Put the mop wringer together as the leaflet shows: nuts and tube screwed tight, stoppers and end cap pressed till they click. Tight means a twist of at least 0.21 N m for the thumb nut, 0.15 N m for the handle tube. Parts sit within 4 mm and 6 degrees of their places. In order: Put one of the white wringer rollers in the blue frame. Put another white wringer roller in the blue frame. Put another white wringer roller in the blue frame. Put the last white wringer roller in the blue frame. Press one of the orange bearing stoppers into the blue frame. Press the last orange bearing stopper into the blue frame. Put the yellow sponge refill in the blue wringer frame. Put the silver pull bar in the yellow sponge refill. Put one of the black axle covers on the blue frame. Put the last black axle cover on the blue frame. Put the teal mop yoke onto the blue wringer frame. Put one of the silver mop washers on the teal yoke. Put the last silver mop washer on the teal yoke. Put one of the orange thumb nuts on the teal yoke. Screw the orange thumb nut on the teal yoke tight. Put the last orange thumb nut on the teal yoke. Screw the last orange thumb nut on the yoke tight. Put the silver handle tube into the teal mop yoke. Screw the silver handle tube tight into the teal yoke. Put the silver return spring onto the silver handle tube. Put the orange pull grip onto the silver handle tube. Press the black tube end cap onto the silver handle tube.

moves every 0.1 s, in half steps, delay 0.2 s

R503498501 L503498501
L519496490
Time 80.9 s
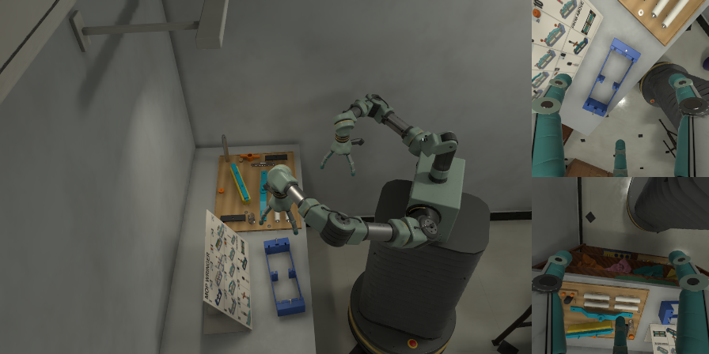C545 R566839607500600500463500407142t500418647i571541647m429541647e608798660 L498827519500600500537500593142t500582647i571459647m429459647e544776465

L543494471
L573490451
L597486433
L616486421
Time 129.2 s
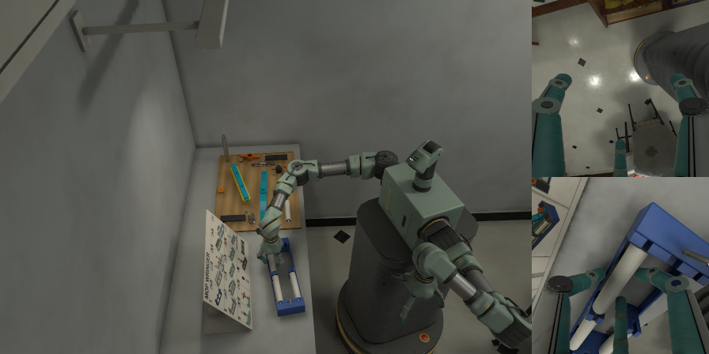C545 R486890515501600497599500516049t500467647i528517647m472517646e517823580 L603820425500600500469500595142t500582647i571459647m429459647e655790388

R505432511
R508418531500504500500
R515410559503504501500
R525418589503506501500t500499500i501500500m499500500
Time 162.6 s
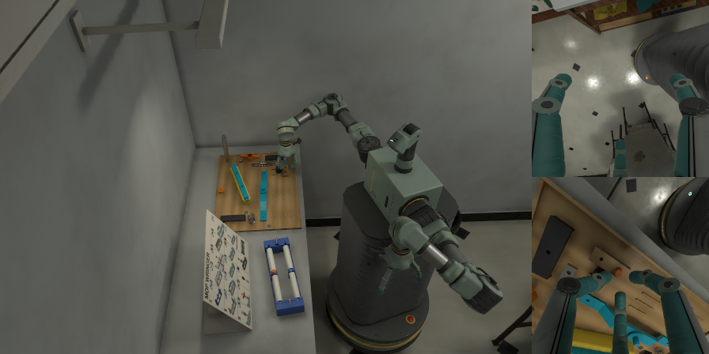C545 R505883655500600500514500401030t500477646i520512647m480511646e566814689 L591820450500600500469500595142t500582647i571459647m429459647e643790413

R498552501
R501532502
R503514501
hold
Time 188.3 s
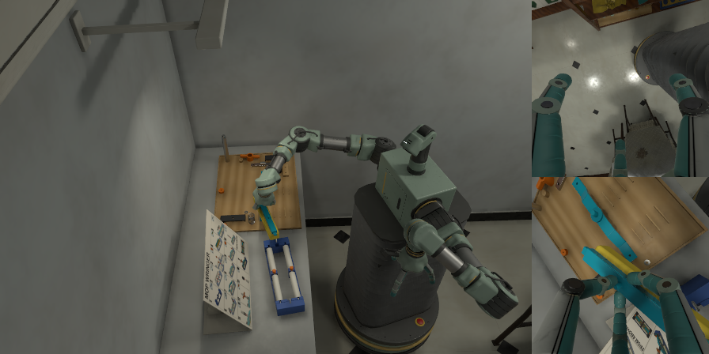C545 R476859570486591540529542414018t500487643i517509645m483509645e520799607 L602820447500600500470500596142t500582647i571459647m429459647e653790409

R509488477
R513482465m523493487
R515478457
R517476453
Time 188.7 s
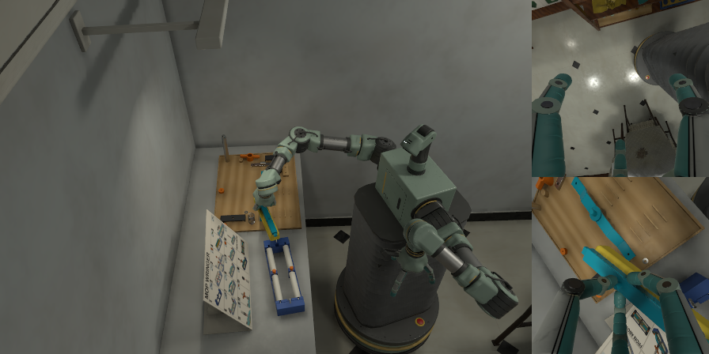C545 R476858568487591540529542414018t500487643i517509645m483509645e520798606 L601820447500600500470500596142t500582647i571459647m429459647e653790409

R518476447
R518476445
R519476442
R521476441
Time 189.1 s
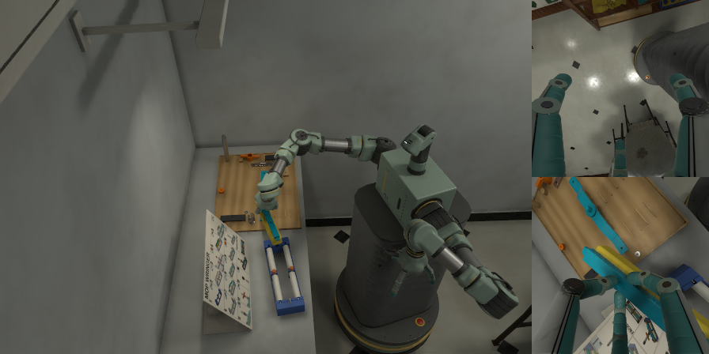C545 R479854558487591540529542414018t500487643i517509645m484509645e520795597 L602820447500600500470500595142t500582647i571459647m429459647e653790409

R522476440500498500500
R521478438500490500500
R523480437500478500500
R524482438500464500500
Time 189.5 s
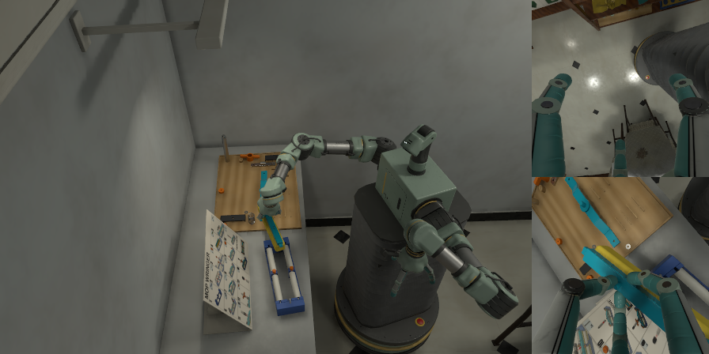C545 R482851548486591540529542414018t500487643i517509645m484509645e521793590 L602820447500600500470500596142t500582647i571459647m429459647e653790409

R524484438500450500500
R525488440500440500500
R527492439498430501500t500508496m524494487
R527496439498424501500
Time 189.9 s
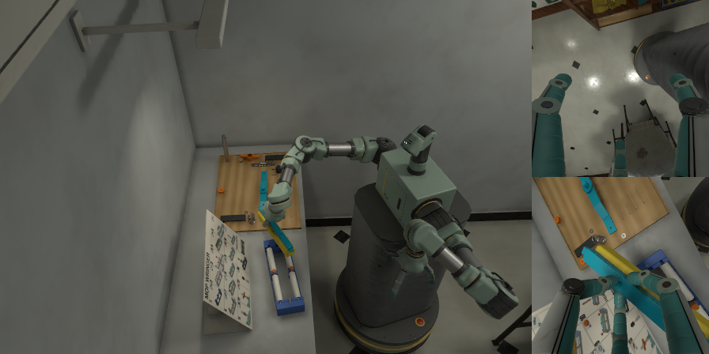C545 R486848536476590536551543425018t500487643i517509645m484509645e523791582 L602820447500600500470500596142t500582647i571459647m429459647e653790409

R527500439500418500500
R525502440501414502500
R525506440501410502500
R523510441499406503500e489526517
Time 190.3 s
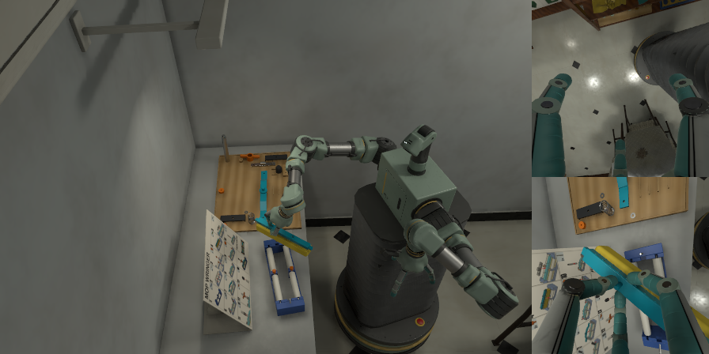C545 R489848525462590521579543456018t500487643i517509645m484509645e523790582 L602820447500600500470500596142t500582647i571459647m429459647e653790409

R522512442498404501500
R520516443498402501500
R517518443498400501500
R517520443498400501500
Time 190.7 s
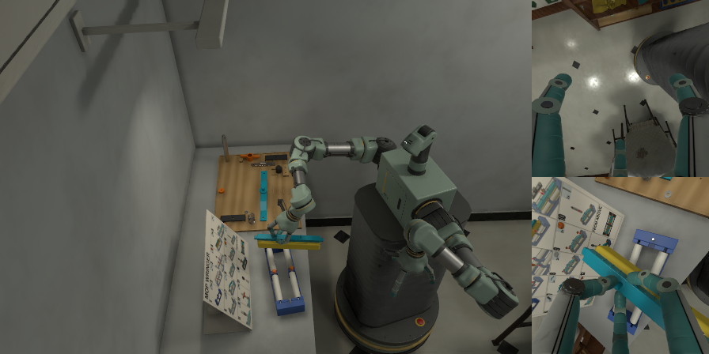C545 R492850515456590501590544499018t500487643i517509645m484509645e522793584 L602820447500600500470500596142t500582647i571459647m429459647e653790409

R516522444499400503500
R515522447499402503500
R512524449498404501500t500507496i475492486
R511524455498406501500
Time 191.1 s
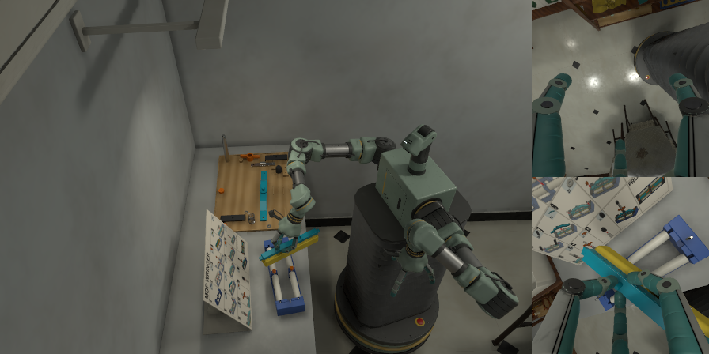C545 R495854504462589476575545549018t500487643i518509645m484509645e520799588 L602820447500600500470500596142t500582647i571459647m429459647e653790409

R507522457497410502500
R508522461497414502500
R507520464497418502500
R506520470498424501500
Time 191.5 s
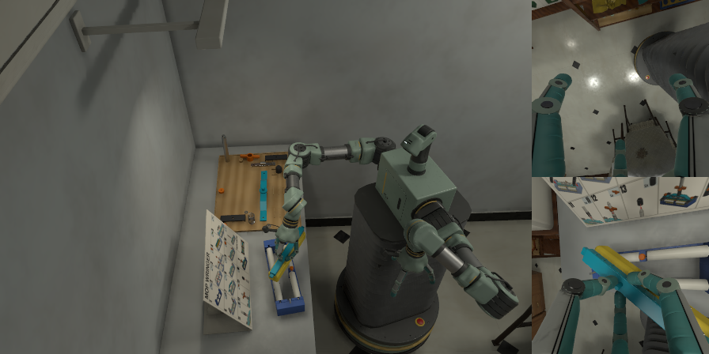C545 R497860494482589458534546582018t500487643i517509645m484509645e519808589 L602820447500600500470500596142t500582647i571459647m429459647e653790409

R505520475498430501500
R503520483498438501500
R503518491497448499500
R502512496498466501500
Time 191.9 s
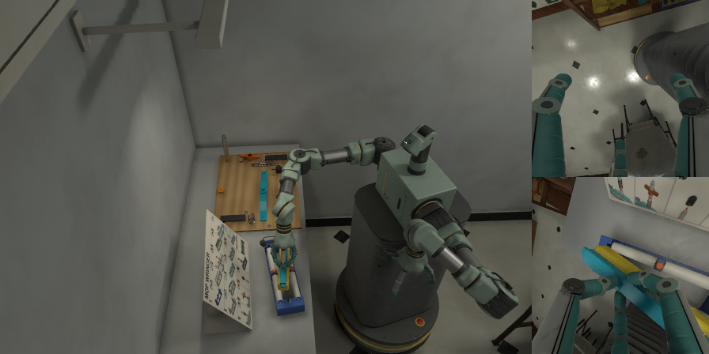C545 R498864489500589453497547588018t500488642i517509645m484509645e520812584 L602820447500600500470500596142t500582647i571459647m429459647e653790409

hold
hold
Rt500506497i475493486m525494486
hold
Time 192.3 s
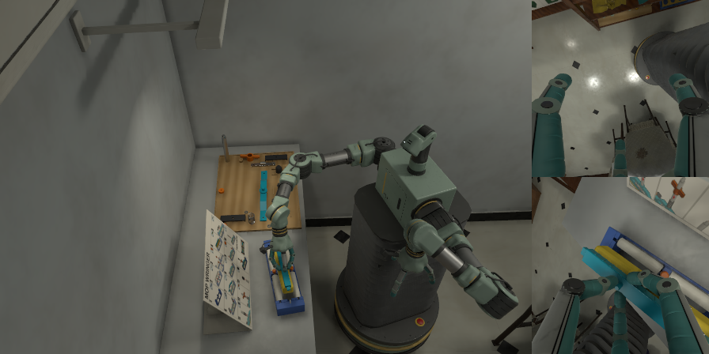C545 R498865488507588453484547587018t500488642i517509645m484509645e520814582 L602820447500600500470500596142t500582647i571459647m429459647e653790409

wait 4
R504508502507500500500
R506518501512502499500
R504526499t500505498i475494487m524495487
R503530501
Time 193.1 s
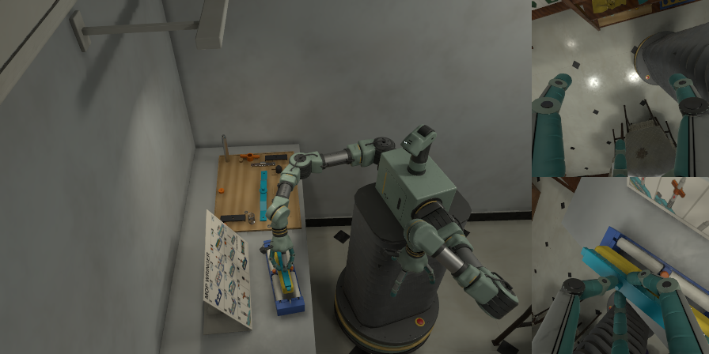C545 R498866488507589454484546587018t500488642i517509645m484509645e520814581 L602820447500600500470500596142t500582647i571459647m429459647e653790409

R502530503i475494486
R502528503i476494487
R501526504t500504498i476495488m523496488
R502530503i477495488
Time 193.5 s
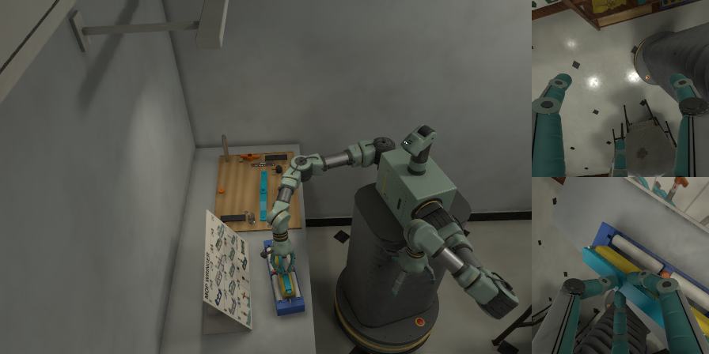C545 R499872488507590458485543589018t500488643i517510645m484509645e521816579 L602820447500600500470500595142t500582647i571459647m429459647e653790409

R502534503t500503498m522496488
R502536503
R502532503m523496488
R502528503t500504498i474493485m526494485
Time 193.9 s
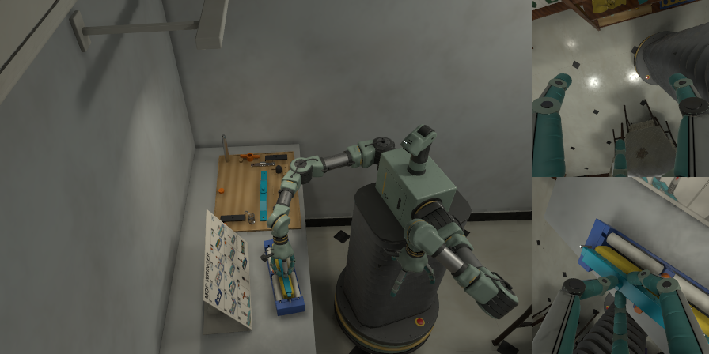C545 R499877488507590458485543589018t500488643i518510646m484509645e521819579 L602820447500600500470500596142t500582647i571459647m429459647e653790409

R502528503i473493485m526493485
R502526503
R502520503i474494486m525494486
R502510503
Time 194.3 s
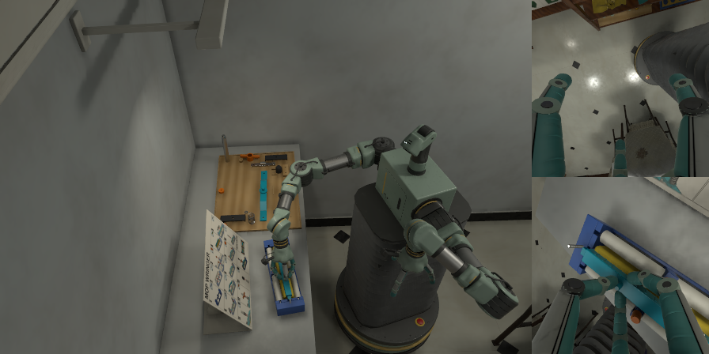C545 R499883488507590458485543589018t500488642i517510645m484509645e521823578 L602820447500600500470500596142t500582647i571459647m429459647e653790409

R501502502
hold
hold
Rt500503499i480495490m520495490
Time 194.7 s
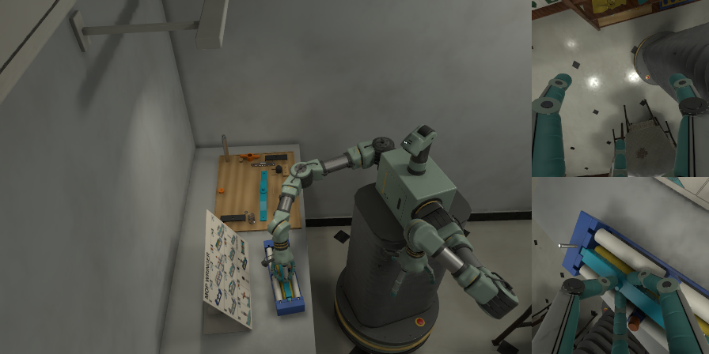C545 R499886488507590458485543589018t500488642i517510645m484509645e521825578 L602820447500600500470500596142t500582647i571459647m429459647e653790409

Rt500501499i493498497m507498497
Rt500499500i501500500m499500500
Rt500498500i502501500m498501500
Rt500497500i502502500m498502500
Rt500496500i503502500m497502500
R502498503t500491502i504503500m495504500
Rt500491503m496503501
Rt500492503i502502501
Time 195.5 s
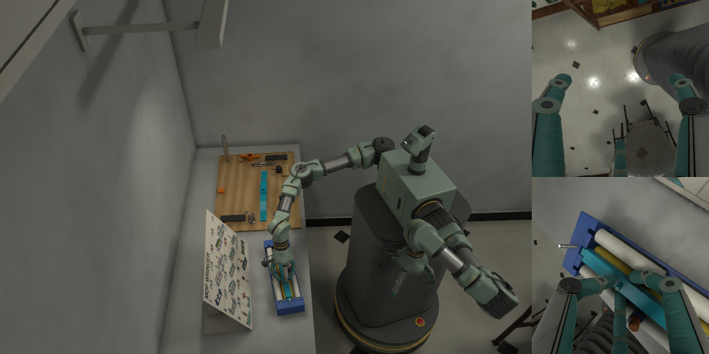C545 R499886488507590458485543589029t500482643i522512646m479512645e521824578 L602820447500600500470500596142t500582647i571459647m429459647e653790409

Rt500495502
Rt500497501m499501501
Rm499501501
R501494502m498501501
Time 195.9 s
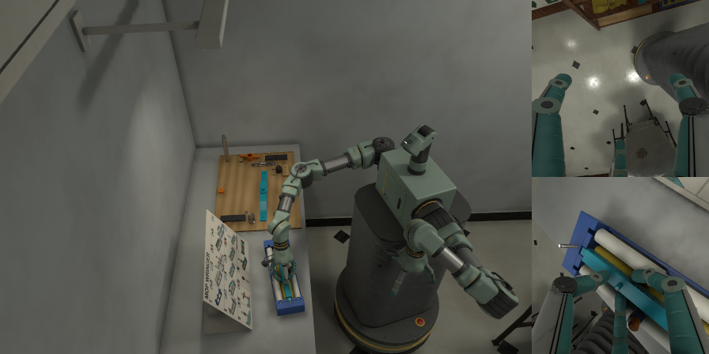C545 R499886488507590458485543589038t500473646i524513646m477513646e521824578 L602820447500600500470500596142t500582647i571459647m429459647e653790409

R501486502i501501500
R502474503
R502460503
R503448508500504500500t500499500m501500500
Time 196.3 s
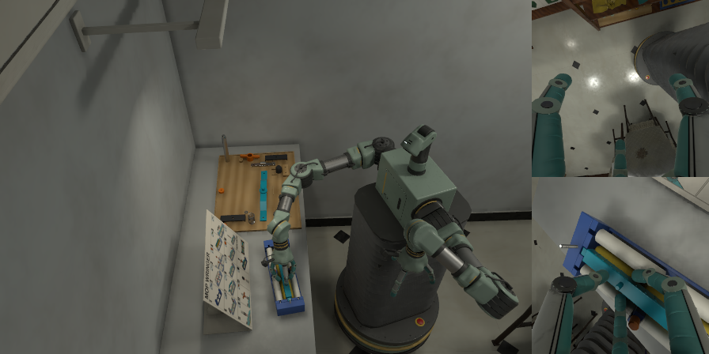C545 R499884488507590458485543589040t500473646i524514646m475514647e521823578 L602820447500600500470500596142t500582647i571459647m429459647e653790409

R500442526503520501500
R497440553503540501500
R493448587506560501500
R488456616506574498500e487464607
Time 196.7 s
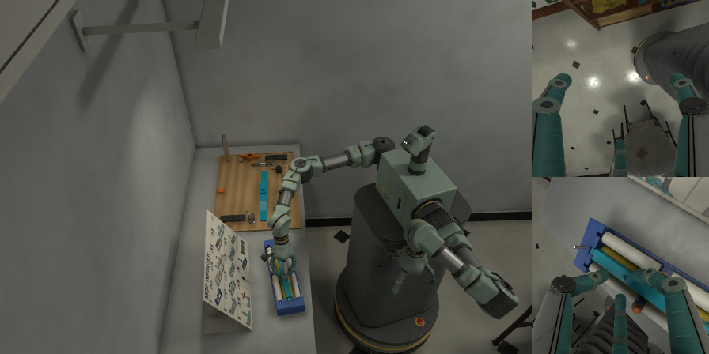C545 R498876491503591459493542591040t500472646i524514646m476514647e520817583 L602820447500600500470500596142t500582647i571459647m429459647e653790409

R487464633508584497500e493466613
R487470640508590497500i499500500m501499499e499472606
R486472641507598496500t500503499i495497498m505496498e504470596
R484474643508604494500t500502500i498499500m501499500
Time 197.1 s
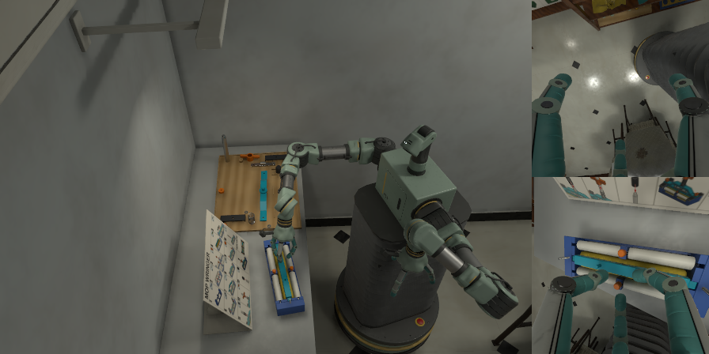C545 R496869512485592465535538586040t500472646i524514646m476514647e518811602 L602820447500600500470500596142t500582647i571459647m429459647e653790409

R484478643507610493500t500504499i494497498m506497498
R484482643508614490500t500501501i500500501m499501501
R482484644505620489500t500503500i496498499m505497499
R481486645504624488500t500500501i501500501m498501501
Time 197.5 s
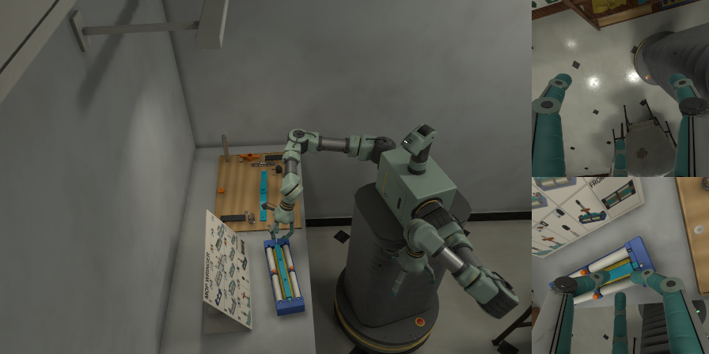C545 R493866533473594480575534556031t500475646i520512645m480511645e519807613 L602820447500600500470500596142t500582647i571459647m429459647e653790409

R481490645502628489500t500503499i496498499m504498499
R481494645501630487500t500499500i501501501m499501501
R481498645498630487500t500503499i497498499m504498499
R479500646497632488500t500499501i502501501m498501501
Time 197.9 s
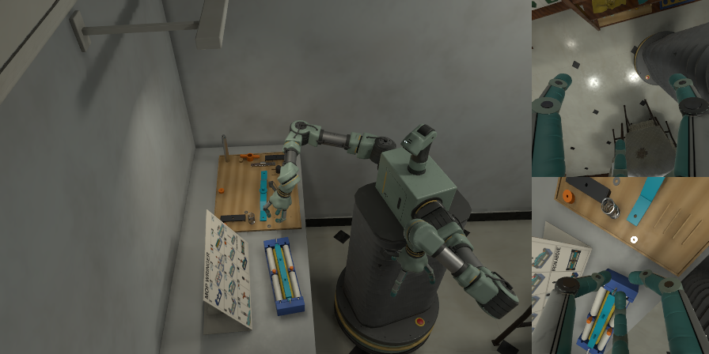C545 R489864561474596504595527483028t500477646i518511646m482511646e523804627 L602820447500600500470500596142t500582647i571459647m429459647e653790409

R480502648493632490500t500503500i497498499m503498499
R480504648492632491500t500500501i501500501m498501501
R480506648491630494500t500503499i497498499m504498499
R480510648489630495500t500499500i501501501m498501501
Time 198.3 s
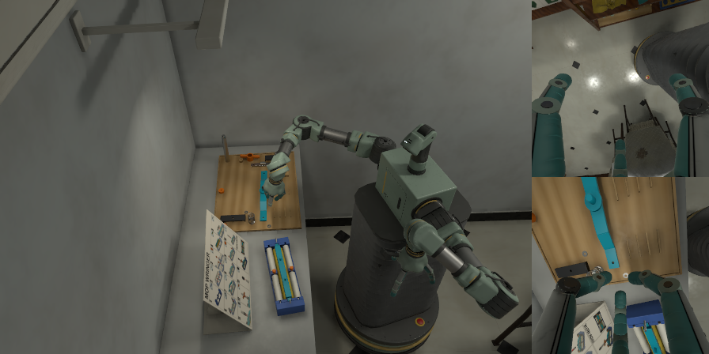C545 R486865586489598516557519420025t500478646i518510646m483510646e527806639 L602820447500600500470500596142t500582647i571459647m429459647e653790409

R480512648490626499500i501501501
R481516649490624499500t500499501
R483518648491620504500
R482522646491618504500
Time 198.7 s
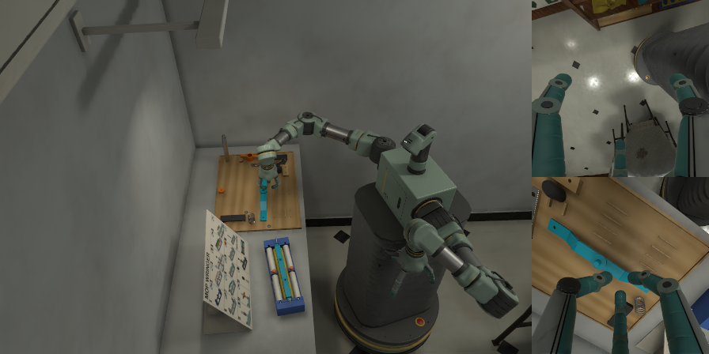C545 R483867611502599513486513402027t500478646i518511647m482511646e534811651 L602820447500600500470500596142t500582647i571459647m429459647e653790409

R484524645492612506500
R484528645494606506500
R485530644496600508500
R484532643498594508500
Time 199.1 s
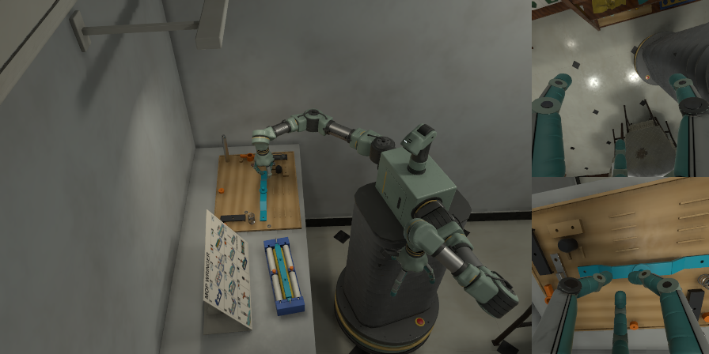C545 R480871632506600505433508426028t500478647i519511647m481511647e539814659 L602820447500600500470500596142t500582647i571459647m429459647e653790409

R485532640498586508500
R484532635498578508500
R486532624500564507500
R488532609502548506500
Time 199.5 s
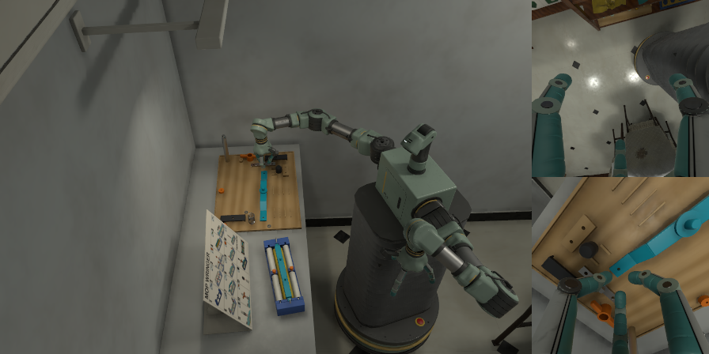C545 R476877659503600500403503477028t500478647i519511647m481511647e545819665 L602820447500600500470500596142t500582647i571459647m429459647e653790409

R493534584502528503500
R494534559
R499524534501504502500
hold
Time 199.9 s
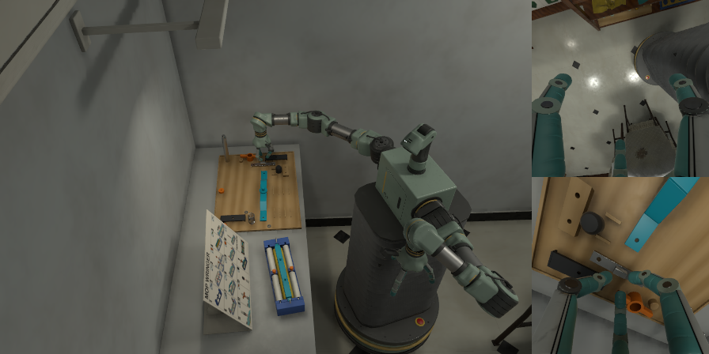C545 R475883674501600500400501498028t500478647i519511647m481511647e544821664 L601820447500600500470500596142t500582647i571459647m429459647e653790409

hold
hold
hold
hold
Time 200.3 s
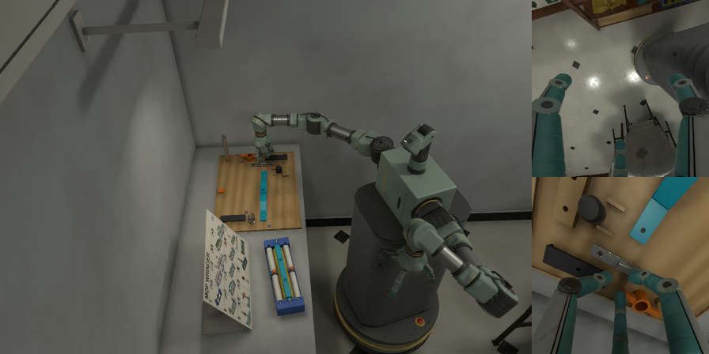C545 R474885677500600500400500499028t500478647i519511647m481511647e543822663 L601820447500600500470500596142t500582647i571459647m429459647e653790409

hold
hold
R502496496
hold
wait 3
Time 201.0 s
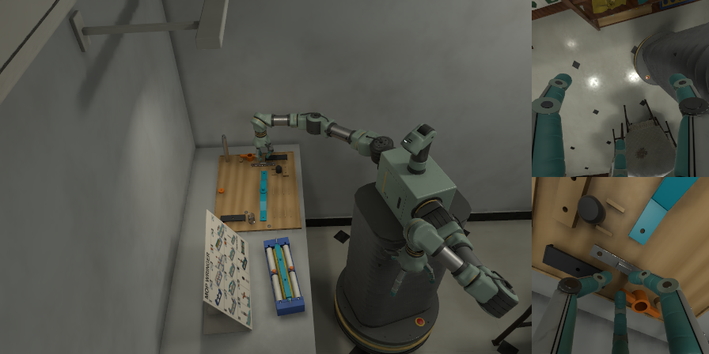C545 R474885677500600500400500499028t500478647i519511647m481511647e543822663 L602820447500600500470500596142t500582647i571459647m429459647e653790409

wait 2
R506520491500502500500
R508542487498504501500
R510554486498506501500
R507550493
R505532497500502500500
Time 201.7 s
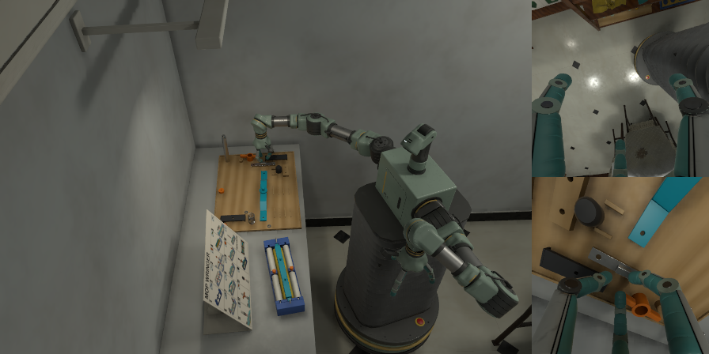C545 R474888676500600500400500500028t500478647i519511647m481511647e544824663 L602820447500600500470500596142t500582647i571459647m429459647e653790409

R503514498
hold
Rt500504500i496498500m504498500
Rt500510500i496497500m509495500
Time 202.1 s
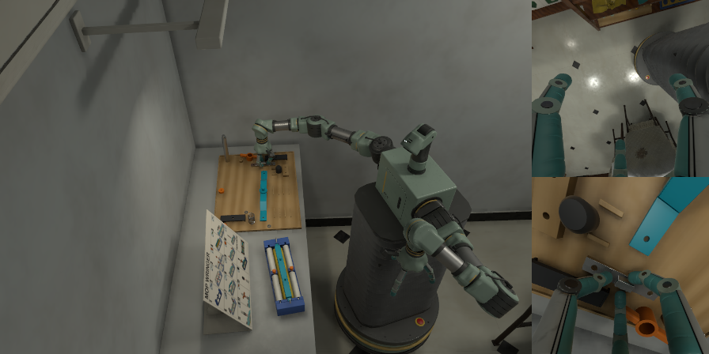C545 R475895675500600500400500502027t500479646i519511647m481511647e544827663 L602820447500600500470500596142t500582647i571459647m429459647e653790409

Rt500505500i495497500m504497500
Rt500504501i495497500m505497500
Rt500500499i497499499m502499499
Rt500503498i493497496m507497496
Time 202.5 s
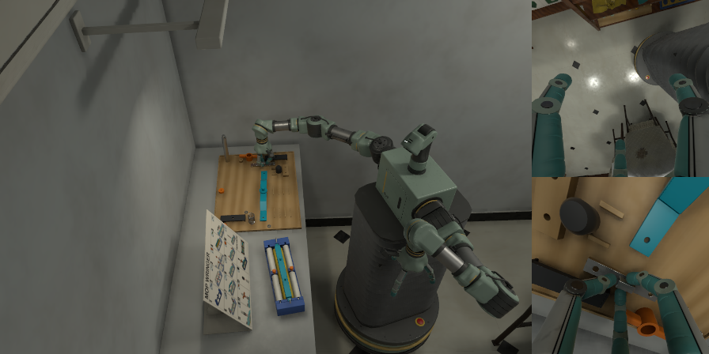C545 R475895675500600500400500502016t500486646i516509647m486508647e544827663 L602820447500600500470500596142t500582647i571459647m429459647e653790409

Rt500506497i489494494m511494494
hold
hold
R503496501
R502490499
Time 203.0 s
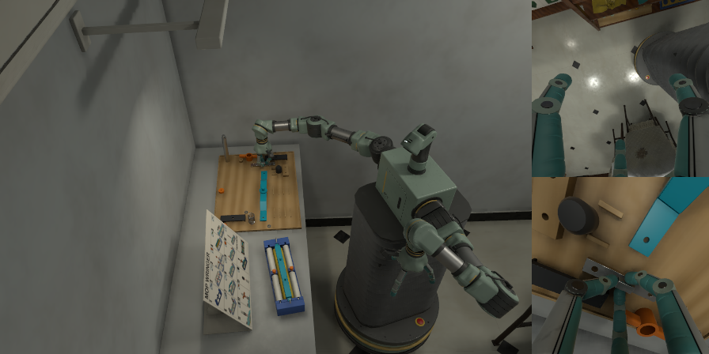C545 R475895675500600500400500502014t500487645i515507647m486506647e544827663 L602820447500600500470500596142t500582647i571459647m429459647e653790409

R502480499
R503470501
R503458501
R503452501
R502448499
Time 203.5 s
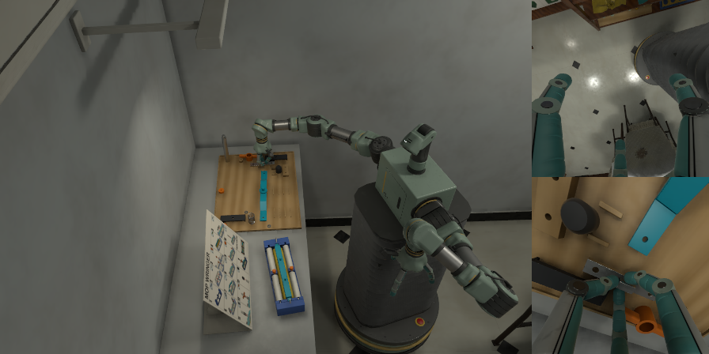C545 R475892675500600500400500502012t500489645i515506647m486505647e545825664 L601820447500600500470500596142t500582647i571459647m429459647e653790409

R503450498
R503462498
Ri492498496m508498496
hold
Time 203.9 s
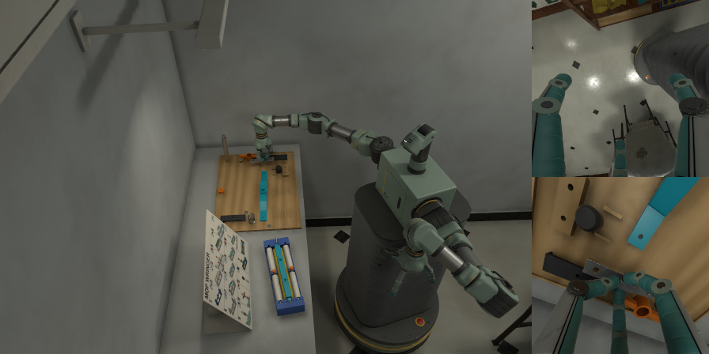C545 R475884675500600500400500502009t500490644i514505646m488504646e545822665 L602820447500600500470500596142t500582647i571459647m429459647e653790409

R503496501
Rm508497496
hold
R504490481500496500500
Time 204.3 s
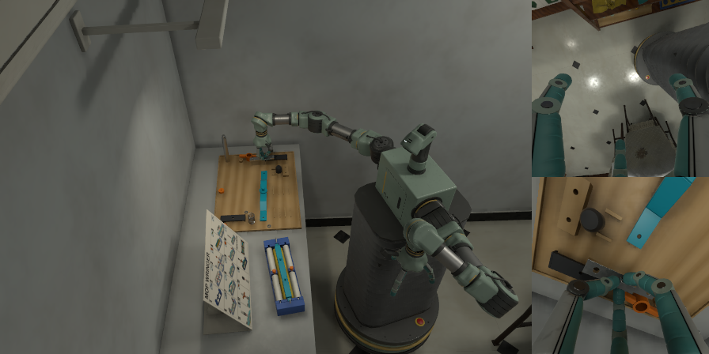C545 R475883675500600500400500502009t500490644i514505646m488504646e545822665 L601820447500600500470500596142t500582647i571459647m429459647e653790409

R507482450500488500500
R513472415500478500500
R517464385500472500500
R520458367498468501500
